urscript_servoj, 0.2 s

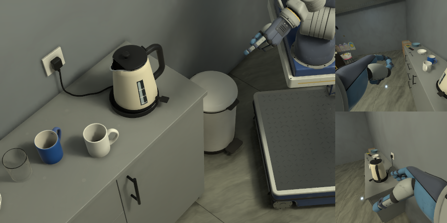R joints 19 -6 -6 137 77 60 -57, 542 -90 326, -2 81 -58, 100 2 -2, 81, tips 13 -10 103, 18 89 104, 3 90 105, -11 90 102. L joints 66 -28 6 143 80 28 -43, 468 349 375, 68 -12 -73, -36 -92 -18, 0, tips 28 -66 79, 24 -93 102, 4 -34 54, -8 -32 49. Torso joints 510. Camera 716 1511 1561, 1 -62 -78, -100 6 -6
servoj([0.3340, -0.0968, -0.1108, 2.3941, 1.3381, 1.0420, -0.9884]) # right
rq_move(0) # right
set_thumb([0.013, -0.010, 0.103]) # right
set_index([0.018, 0.089, 0.104]) # right
set_middle([0.003, 0.090, 0.105]) # right
set_ring([-0.011, 0.090, 0.102]) # right
servoj([1.1595, -0.4845, 0.1094, 2.4902, 1.4036, 0.4867, -0.7442]) # left
rq_move(255) # left
set_thumb([0.028, -0.066, 0.079]) # left
set_index([0.024, -0.093, 0.102]) # left
set_middle([0.004, -0.034, 0.054]) # left
set_ring([-0.008, -0.032, 0.049]) # left
set_torso([0.510])

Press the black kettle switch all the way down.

servoj([1.1166, -0.3966, 0.1690, 2.4977, 1.5535, 0.4537, -1.0023]) # left
set_thumb([0.028, -0.066, 0.080]) # left
